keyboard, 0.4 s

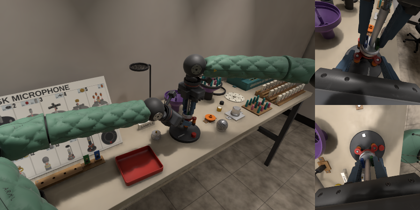R 153 457 686, 1 100 1, 63 0 -78, 30. L 133 498 671, 66 57 49, 60 0 -80, 66. Camera 587, 2 54 84, 100 -4 0

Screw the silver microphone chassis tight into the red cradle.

R> e5 x30 L> x10
